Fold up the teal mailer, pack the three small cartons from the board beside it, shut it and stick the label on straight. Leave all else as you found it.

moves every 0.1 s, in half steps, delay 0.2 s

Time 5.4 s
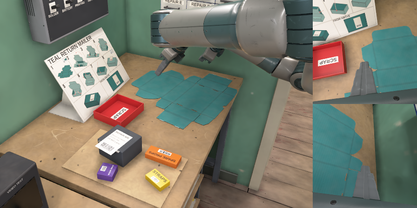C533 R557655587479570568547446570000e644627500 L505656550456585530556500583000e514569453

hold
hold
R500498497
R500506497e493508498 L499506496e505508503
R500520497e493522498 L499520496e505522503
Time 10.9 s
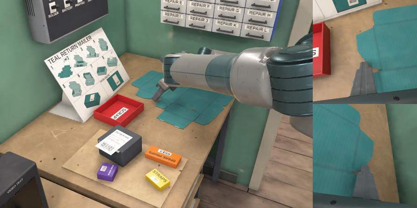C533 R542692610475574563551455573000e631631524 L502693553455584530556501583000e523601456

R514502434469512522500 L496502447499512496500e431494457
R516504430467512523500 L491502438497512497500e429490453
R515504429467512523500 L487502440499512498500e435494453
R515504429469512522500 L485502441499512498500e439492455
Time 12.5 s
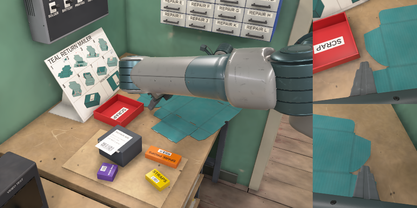C533 R555687589461580546573497568000e656643517 L497688525465588531566499575000e490593432

R553496509 L498496449491500489500
hold
L499500490
L500500494499500498500
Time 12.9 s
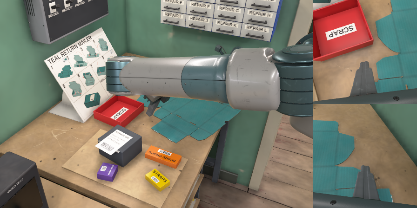C533 R566686591460575553580500560000e666646512 L497687515471592526566499575000e485591426

hold
hold
R514512501500502500500 L515512505
R524526503 L527528513
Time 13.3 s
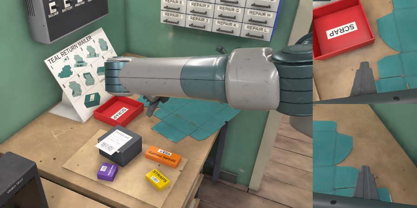C533 R566687591460574553580500560000e666646512 L497688514472593525566500575000e485591425

R523536501 L530536516
R510532496 L523530514
R496520490 L516518510
R487508485 L512508508
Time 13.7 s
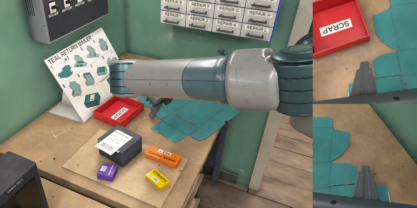C533 R569692592461575554581500559000e668647511 L501692517472593525566500575000e488595428

R481502485e484500500 L503502503
R475502487500498500500 L496502498500500500500
R474502491500496500500 L492502497500498500500
R478504496 L490502495
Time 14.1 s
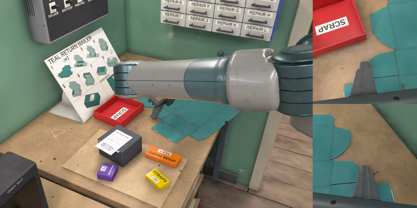C533 R567692590461574554581499559000e667647510 L502693517472593525566500575000e490596430

R485504498 L492502497
L496498501
L500484506e501484510
L502464509
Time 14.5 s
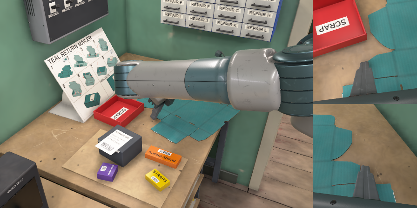C533 R565692590460574554580499560000e665647511 L501693517472593524565500576000e490596429

L510446515
L519440518502500499500
L531446526508500493500
L542456535514500488500
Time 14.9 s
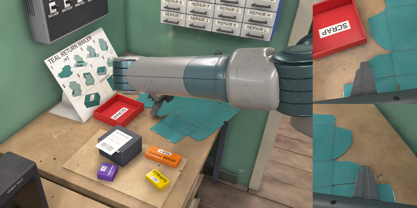C533 R565692590461575554580499560000e665647511 L501687519471593524565501576000e489592431

L553470549523502480500
L563482562529502475500e503518495
L570500571533502471500e508532493
L559508568533500471500
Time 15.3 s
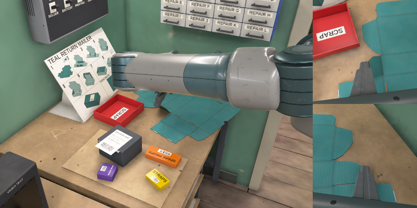C533 R565692590461574554580499560000e665647511 L510681527481592535564485575000e488591431

L554522562536500471500
L549538556534500472500
L538546544530500476500
L528546532522500483500
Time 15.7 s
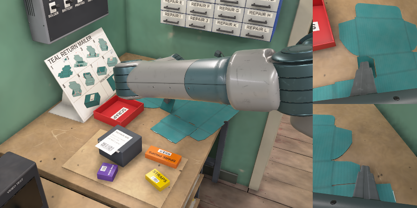C533 R565692590460574554580499560000e665647511 L518684536493587549561465571000e490599429

R492502494 L519538518514500488500
R491498492 L511528509
R488482489
R485464486
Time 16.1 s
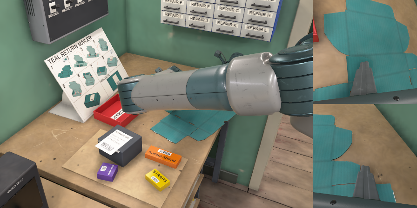C533 R565692590461574554580499560000e665647511 L521691541500582557557453568000e493607427

R481446482
R476440473497498503500
R466450461493494504500
R454464450487490503500
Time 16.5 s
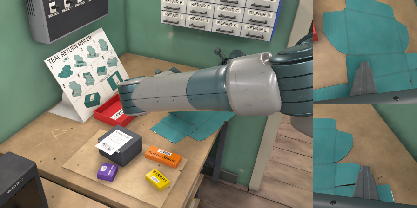C533 R563684588461574554580499560000e664647512 L521691541500582557557453568000e493607426

R445480437480486504500
R435492426474482504500 L504508502500502500500
R434508419470478502500 L505508503
R438514429470478502500
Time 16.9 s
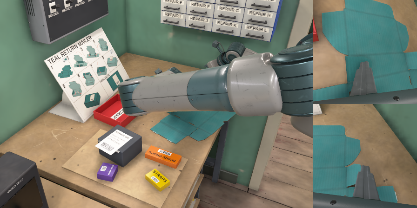C533 R555681579456578544576506565000e660645513 L521691541500582557557453567000e493607427

R447516437473478502500
R452532439473478502500 L502508499500500500500
R461546449477482501500
R469552461483486502500
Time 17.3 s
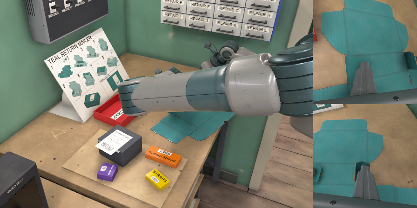C533 R546684569451583526567517572000e654645514 L521691541500582557557453567000e493607427

R480544475490492501500
R490532485
hold
hold
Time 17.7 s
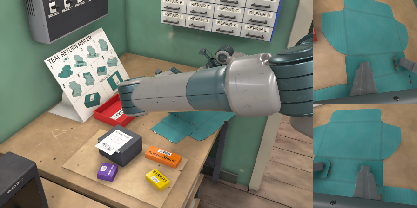C533 R543690565450584519564522574000e651645513 L521691541500582558557453567000e493608427

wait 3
R500506497 L502502499
R507480505 L496480493e487482498
R516452515 L490454482e472466490
R529424533503502500500 L474430464495500504500
